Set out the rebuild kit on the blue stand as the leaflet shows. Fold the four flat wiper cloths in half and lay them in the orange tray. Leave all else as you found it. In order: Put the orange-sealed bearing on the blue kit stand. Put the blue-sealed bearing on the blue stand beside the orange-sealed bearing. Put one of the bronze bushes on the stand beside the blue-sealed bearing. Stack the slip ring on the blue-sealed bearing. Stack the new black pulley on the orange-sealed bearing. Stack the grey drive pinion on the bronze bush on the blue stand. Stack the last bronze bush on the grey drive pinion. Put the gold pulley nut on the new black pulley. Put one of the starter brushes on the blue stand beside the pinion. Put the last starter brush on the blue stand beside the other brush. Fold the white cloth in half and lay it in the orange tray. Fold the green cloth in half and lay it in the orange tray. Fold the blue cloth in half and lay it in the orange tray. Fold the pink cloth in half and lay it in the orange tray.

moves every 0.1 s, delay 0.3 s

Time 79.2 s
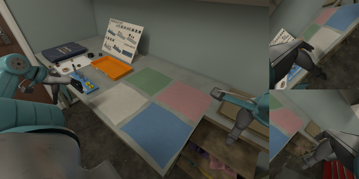C541 R571577300500600500576500565096t515488623i521606624m504606625e600535227 L426600357500600500424500435096t515512623i521394624m504394625e398584281 E549541

hold
E510498
E535494
E568489
E595485
E606484
E597485
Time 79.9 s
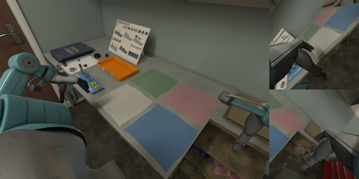C540 R576577293500600500581500559096t515488623i521606624m504606625e599535219 L436601362500600500419500441096t515512623i521394624m504394625e402584289 E554540

E569489
hold
hold
hold
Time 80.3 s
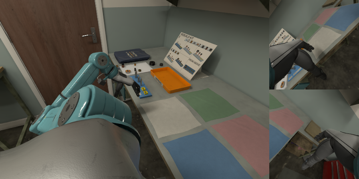C537 R595578259500600500597500524096t515488623i521606624m504606625e588537182 L491602376500600500403500476096t515512623i521394624m504394625e431585321 E576537

hold
hold
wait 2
B500502500
B499506500
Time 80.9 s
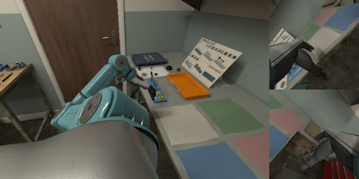C535 R598579247500600500599500511096t515488623i521606624m504606625e581537171 L510602375500600500401500489096t515512623i521394624m504394625e444586328 E583535

B499512501
B498518501
B497524501
B497529502
B496535502
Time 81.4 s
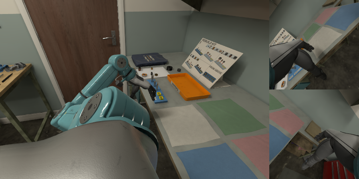C535 R598579247500600500599500511096t515488623i521606624m504606625e581537171 L510602376500600500401500489096t515512623i521394624m504394625e444586329 E583535

B496540502
B495545503
B494549503
B494553503
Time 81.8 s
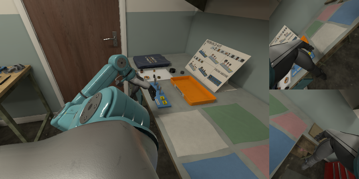C535 R598579247500600500599500511096t515488623i521606624m504606625e580537173 L510602376500600500401500489096t515512623i521394624m504394625e443586331 E583535

B494557503
B493561503
B493564504
B493566504
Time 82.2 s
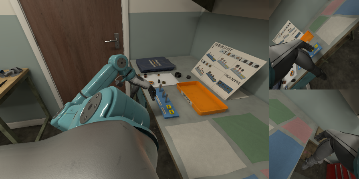C535 R598579247500600500599500511096t515488623i521606624m504606625e581537171 L510602376500600500401500489096t515512623i521394624m504394625e444586329 E583535

B492568504
B492570504
B492571504
B492571504
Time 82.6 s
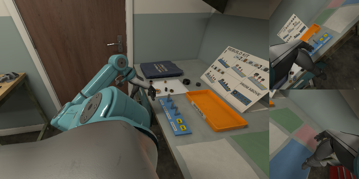C535 R598579247500600500599500511096t515488623i521606624m504606625e581537171 L510602375500600500401500489096t515512623i521394624m504394625e444586329 E583535

B492571504
B492571504
B492571504
B492570504
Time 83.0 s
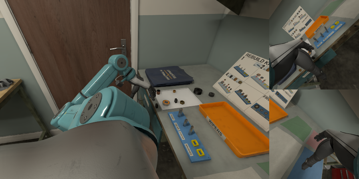C535 R598579246500600500599500511096t515488623i521606624m504606625e581537171 L510602375500600500401500489096t515512623i521394624m504394625e444586328 E583535

B493567504
B493565503
B493562503
B493559503
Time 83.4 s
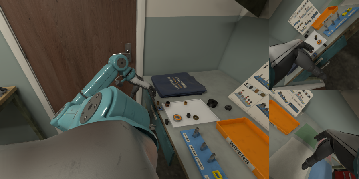C535 R598579246500600500599500511096t515488623i521606624m504606625e581537170 L510602375500600500401500489096t515512623i521394624m504394625e444586328 E583535

B494555504
B494552503
B495547503
B495542502
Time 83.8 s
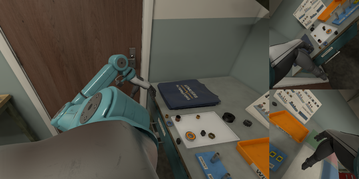C535 R598579246500600500599500511096t515488623i521606624m504606625e580537174 L510602375500600500401500489096t515512623i521394624m504394625e443586331 E583535

B496537502
B497533502
B497527502
B497521501
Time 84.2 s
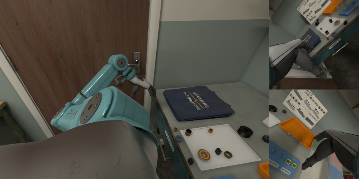C535 R598579246500600500599500511096t515488623i521606624m504606625e581537170 L510602375500600500401500489096t515512623i521394624m504394625e444586328 E583535

B498515501
B499509500
hold
hold
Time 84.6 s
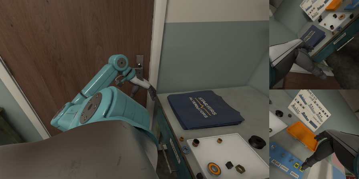C535 R598579246500600500599500511096t515488623i521606624m504606625e581537170 L510602375500600500401500489096t515512623i521394624m504394625e444586328 E583535

hold
hold
hold
hold
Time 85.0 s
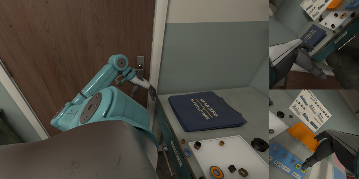C535 R598579246500600500599500511096t515488623i521606624m504606625e581537170 L510602375500600500401500489096t515512623i521394624m504394625e444586328 E583535

hold
E492501
E471503
E440506
E407509
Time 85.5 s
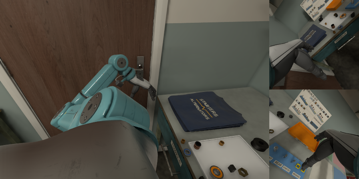C535 R598579247500600500599500511096t515488623i521606624m504606625e581537171 L510602375500600500401500489096t515512623i521394624m504394625e444586329 E583535

E380511
E363512
E358513
E367512
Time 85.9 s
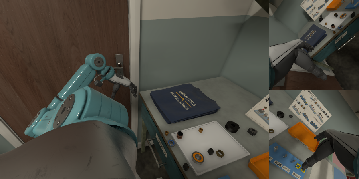C537 R592578267500600500595500532096t515488623i521606624m504606625e591537189 L479602375500600500405500468096t515512623i521394624m504394625e424585315 E571537

E388511
E419508
E454504
hold
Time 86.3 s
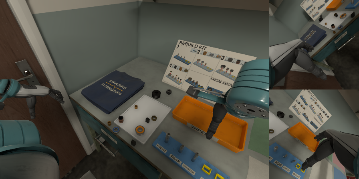C539 R560578309500600500566500575096t515488623i521606624m504606625e599536241 L408601345500600500434500425096t515512623i521394624m504394625e391584265 E541539

hold
hold
hold
hold
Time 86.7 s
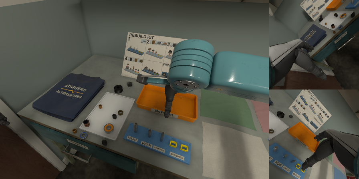C541 R530577325500600500536500593096t515488623i521606624m504606625e589535275 L375600307500600500464500407096t515512623i521394624m504394625e386584226 E521541

hold
R500501503501499501500 L503500502t500497501i500503501m500504500
R501503507502498502500 L506500506t500491501i500509501m500509500
R502507514503496503500 L511499511t500488501i500511501m500512500
R503510520504494504500 L516499516t500489500i500512500m500512500
R504513527506491506500 L523499523t500496500i500502500m500501500
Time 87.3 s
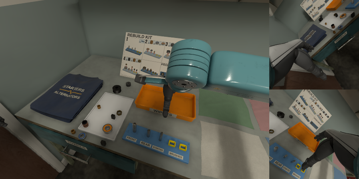C541 R529577326500600501535500594096t515488623i521606624m504606625e589535275 L375600306500600500465500406096t515512623i521395624m504395625e386584226 E520541

R506514532509489507500 L528499528t500483501i500511501m500506500
R508514533510488507500 L530499530t500497500i500501500m500501500
R510513531510487505500 L530499530t500486500i500508500m500506500
R512511527511487504500 L530499529t500505499i500497499m500501500
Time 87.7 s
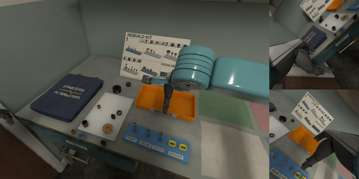C541 R530581334493600506526496596096t515488623i521606624m504606625e592539274 L381600313500600500465500406076t515499624i521408626m504407625e384584230 E520541

R514510524511487504500 L531498529
R516510521510487504500 L532499528
R517509517510486502500 L532500527t500504500i500499500
R518508513510486501500 L534500524
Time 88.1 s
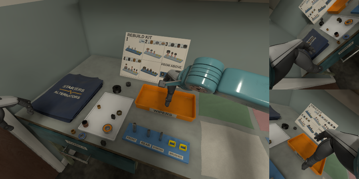C541 R533586348484597518509483598096t515488623i521606624m504606625e598546270 L394600325500600500465500406060t515488625i521414626m504411625e381583240 E520541

R519508510510486501500 L536500521
R520508506510486501500 L538501517
R521508502509486500500 L539502514
R520507498508485500500 L541503510
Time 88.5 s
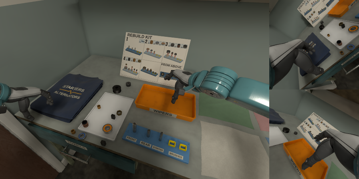C541 R540590355476593527490470595096t515488623i521606624m504606625e604551265 L408599337500600500465500406070t515496624i521410625m504410625e378580252 E520541

R518507497508486500500e508468496 L540503506
R515506498508490500500e497451506 L533503501
R516503496506492500500e488445510 L525503499
R516501494504493499500e488459507 L521503498
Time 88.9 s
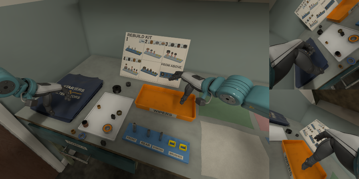C541 R548593357470589533470458586096t515488623i521606624m504606625e609549260 L425600343500600500465500406070t515496625i521410625m504410625e377575264 E520541

R515504491502492499500e494479502 L522502497
R518507487504489499500e501494498 L530503494500501500500
R522508481505486499500e510503491 L536505491
R525508477505484499500e514508487 L539506489
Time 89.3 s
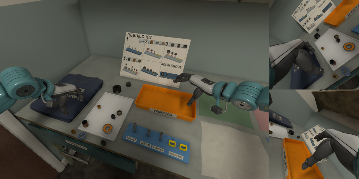C541 R555594355466586538459450577096t515488623i521606624m504606625e607531262 L437602343500600500465500406070t515496625i521410625m504410625e377571271 E520541

R525509474504484499500e514511488 L539506487
R523508475504485500500e510507490 L536505488
R520507477503487500500e507506493 L532505489
R516505481503490500500e505503494 L526504491
